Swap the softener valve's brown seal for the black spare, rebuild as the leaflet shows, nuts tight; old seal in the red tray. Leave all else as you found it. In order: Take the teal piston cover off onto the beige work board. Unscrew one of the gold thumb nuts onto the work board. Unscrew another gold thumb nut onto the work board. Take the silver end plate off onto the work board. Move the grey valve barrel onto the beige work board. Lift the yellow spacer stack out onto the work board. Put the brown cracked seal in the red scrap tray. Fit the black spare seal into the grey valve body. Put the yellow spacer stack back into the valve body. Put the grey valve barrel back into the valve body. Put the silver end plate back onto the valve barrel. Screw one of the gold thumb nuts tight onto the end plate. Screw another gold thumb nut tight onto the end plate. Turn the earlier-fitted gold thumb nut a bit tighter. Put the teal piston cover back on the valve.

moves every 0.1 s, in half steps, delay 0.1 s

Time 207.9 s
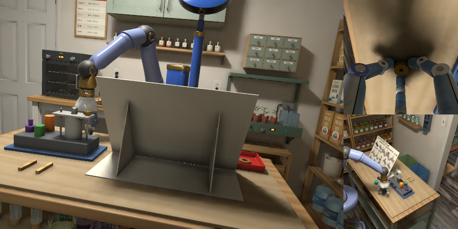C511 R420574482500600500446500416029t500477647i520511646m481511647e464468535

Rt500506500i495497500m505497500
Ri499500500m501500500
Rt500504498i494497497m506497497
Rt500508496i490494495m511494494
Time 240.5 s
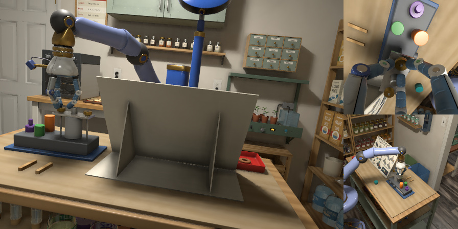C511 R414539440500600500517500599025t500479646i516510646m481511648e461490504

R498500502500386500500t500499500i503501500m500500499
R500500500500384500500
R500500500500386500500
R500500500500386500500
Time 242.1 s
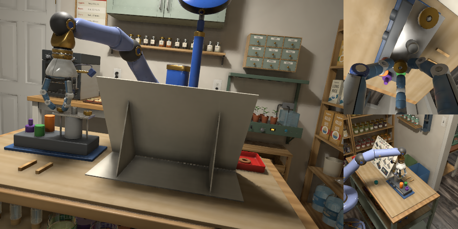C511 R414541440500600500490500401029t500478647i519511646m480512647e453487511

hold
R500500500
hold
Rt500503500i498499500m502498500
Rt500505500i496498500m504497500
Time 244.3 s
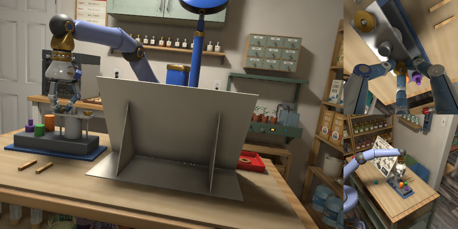C511 R413542440500600500405500468019t500482646i515508646m486510646e456487509

R499498504500596502500
R499496504500594502500
R499496506500596500500m524480481
R499498506500596500500
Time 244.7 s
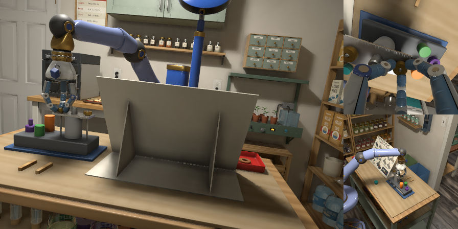C511 R413542440500600500410500544019t500482646i515508646m486509646e458487508

R499498506500596502500e517502492
R499496506500592502500
R499496506500574500500
R499496506500552500500
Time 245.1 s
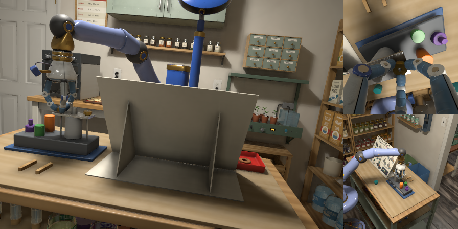C511 R413542441500600500450500586019t500481646i515508645m486509646e460488507

R499496506500540502500
R501496504502540502500
R501496504502540500500
R501496506500538500500
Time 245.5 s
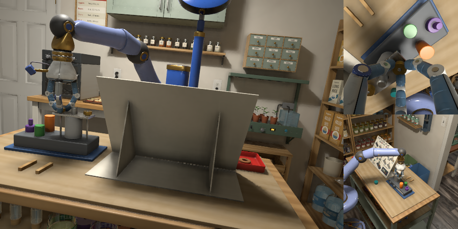C511 R413542441500600500479500598019t500481646i515507645m486508646e461488506

R501496506500538500500
R499496506500536500500t500526486i474486482m523481482
R499496504502524500500
hold
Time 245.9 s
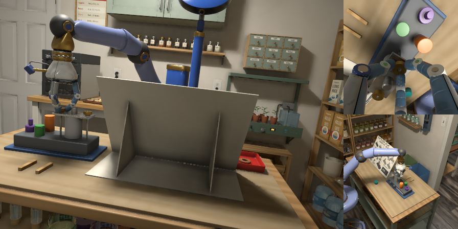C511 R413542441501600499505501600019t500481647i514507645m485508646e462488506

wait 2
Rt500514494i486492492m513489492
R501492504500496502500t500501500i499500500m501500500
R502484502500480500500t500499500i501500500m499500500
R504478498500458500500t500499499i501501499m499501499
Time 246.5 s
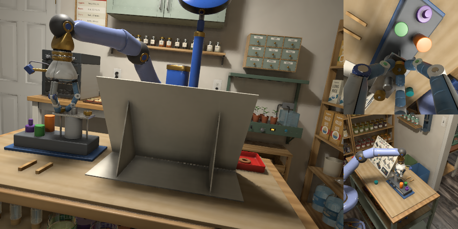C511 R413541441500600500505500600022t500479647i515508646m484508647e462488506

R503484496500432500500t500499499i502501499m498501499
R502496498500412500500t500499500i503502500m497502500
R500504500502400500500i503502501
R500506502502404500500i503502501m498502501
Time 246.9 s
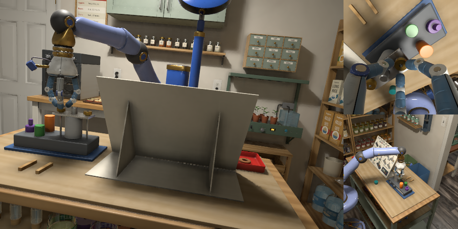C511 R414539440500600500462500593025t500478647i516509645m482509646e460488506

R500512500500422500500
R500516500500444498500
R500510500500470500500
R500504500500490500500
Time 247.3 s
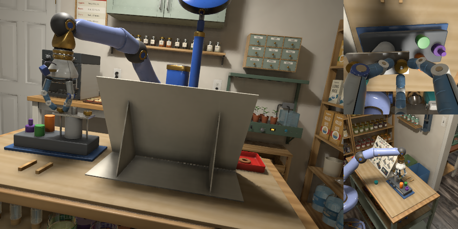C511 R414541441500600500418500557029t500478647i519511646m481511647e459488507

hold
hold
R498500500500500500500t500503500i498499500m502499500
Rt500505500i496498500m504498500
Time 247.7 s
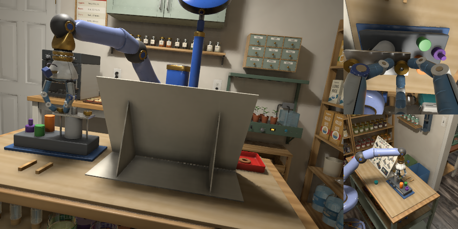C511 R414542441500600500415500553028t500478647i519511646m481511647e459487507

Rt500505500m504498500
Rt500501500i501500500m505498500
Rt500500499m505497500
Rt500511495i488493494m511494494
Rt500518491i478488488m518489488
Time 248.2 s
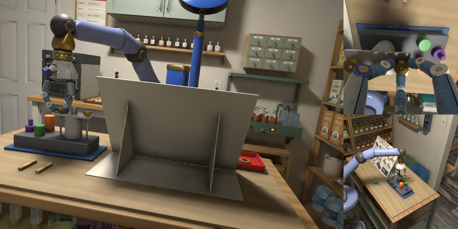C511 R414542441500600500415500553021t500481647i518510646m486508647e459488507

Ri480489490
R500498500500504500500t500519491i479488488m520488487
R500498500500520500500t500518491
R500498500500536500500
R500498500500546500500
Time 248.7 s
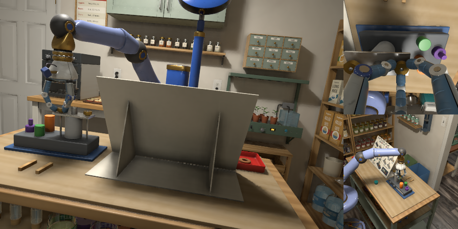C511 R414542440500600501419500558020t500483646i517509646m486509646e459488507

R500498500500548500500
R500498500500548500500i478491488m519485487
R500498500500548500500
R500498500500546500500
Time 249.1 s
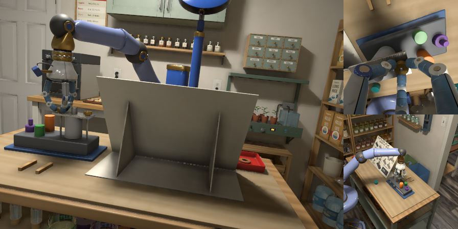C511 R414542440500600501443500582020t500483646i518508646m486510646e460488506

R500498502500548502500
R500498502500548502500i477492488m518484487
R500498500500548500500
R500498500500548500500t500520490i474491486m520482484
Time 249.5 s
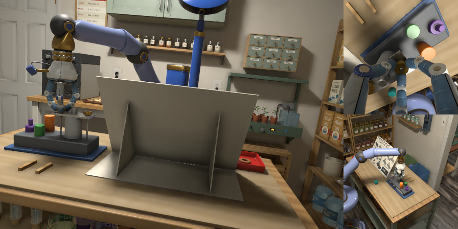C511 R414542440500600501474499597020t500483646i518507646m487510646e461488506

R500498502500544500500t500522488i471490483m523480481
R500498502500528500500t500524486i468489480m525479478
Rt500524487m525479479
hold
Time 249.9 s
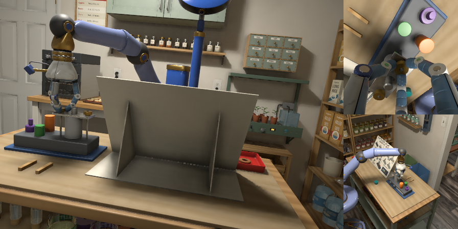C511 R414542440500600500503500600019t500483646i518507646m487509646e462489505

Rm525478479
Rt500518491i475492487m520485486
Rt500506497i491497496m507494496
Rt500499500i501500500m499500500
Rt500499500i501501500m499500500
Rt500499500i501501500m499501500
Rt500499500i501502500m498501500
Rt500497499i502502499m497502499
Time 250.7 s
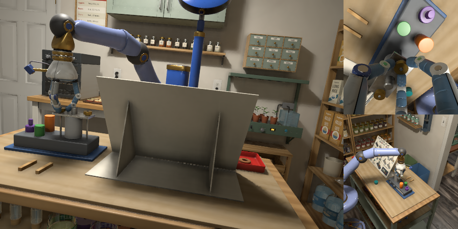C511 R414542440500600500503499600025t500480647i521508646m485511646e462489505

hold
Ri500501500m498501500
Ri499501501m497500501
R500496500t500499501i499502501
R500482500
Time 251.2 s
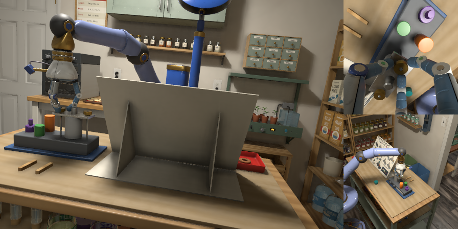C511 R414542440500600501503499600030t500477646i522510646m482512646e462489505

R500470500500494500500
R504468499500460500500m499500500
R508474499500422500500
R512480498500402500500
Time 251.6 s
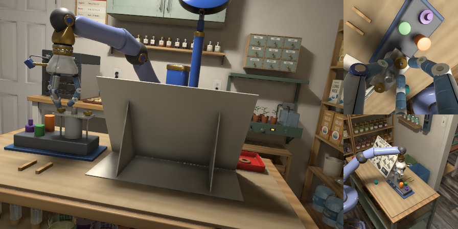C511 R415536440500600500484500599031t500476647i521511646m480512647e460489506

R514484500500398500500
R516488500500398500500
R518492498500398498500
R518494498502398498500
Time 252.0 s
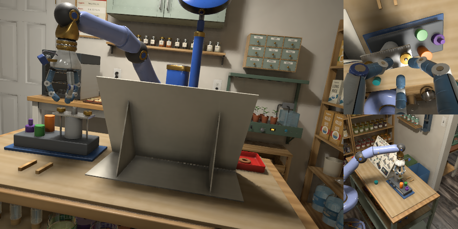C511 R417533440500600500427500569032t500476647i521511646m479512647e460487507

R516496498502398500500
R516496500500398500500
R516496500500398500500
R516496500500398498500
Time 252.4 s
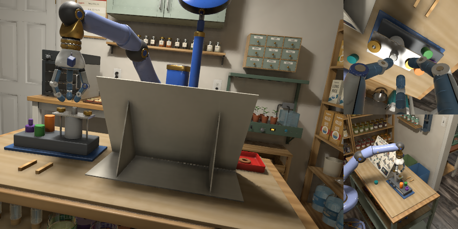C511 R421532440500600500400500501032t500476647i521511646m479512647e460486509

R516498498502398498500
R514498498502398500500
R516498498500398500500
R516498498500400500500
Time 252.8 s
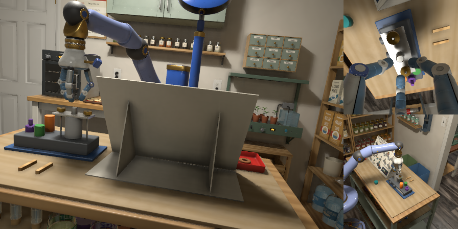C511 R424532439500600500427500432032t500476647i521511646m479512647e460484511

R516500500500400500500
R514500500502398500500
R516500500502398498500
R516500498500398498500
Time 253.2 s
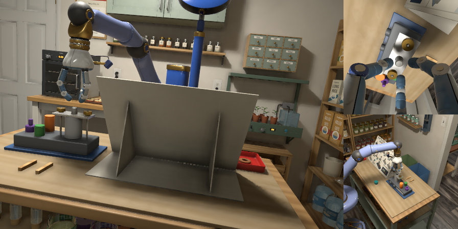C511 R428532439499600500492500400032t500476647i521511646m479512647e460482513

R516502498500398500500e505492505
R516502498500398500500
R518504498500398500500
R516504500500398500500
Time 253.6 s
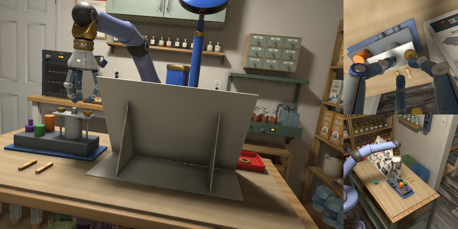C511 R431532439500600500562500422032t500476647i521511646m479512647e460481514

R516506500500398500500
R516510498502398500500
R514514498502398500500
R510518499500398500500
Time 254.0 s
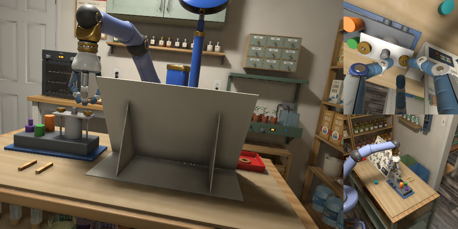C511 R435534439500600500599500484032t500476647i521511646m479512647e459480516

R508522501500404500500
R504530501500438500500
R502534500
R500522500
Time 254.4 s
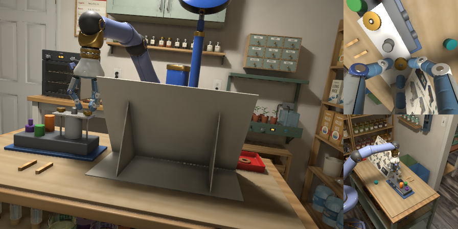C511 R436540438500600500588500547032t500476647i521511646m479512647e457480517

R500508500
R500500500
hold
Rt500504500i498499500m502499500
Rt500506500i496498500m504498500
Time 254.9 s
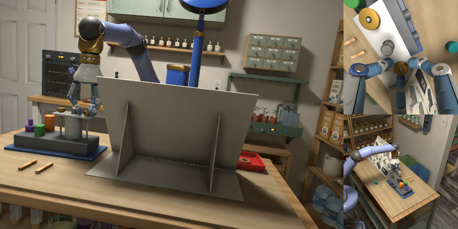C511 R436542438500600500589500546032t500476647i521511646m479512647e457480517

Rt500506500i496498500
Ri496498500m504497500
Rt500500499i496498500m504497500
R500500500500498500500t500503498i498499499m502499499
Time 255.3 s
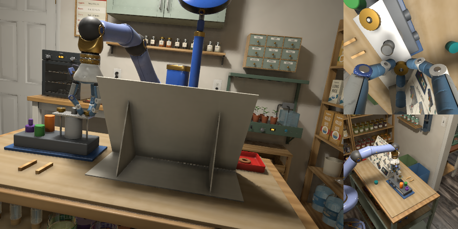C511 R436542438500600500589500546023t500481648i517510647m483510647e457480517

R500500500t500513494i487493493m513493493
Rt500523489i476486484m524487484
R500498500500504500500t500528484i469482476m531483476
R500498502500520500500t500526485
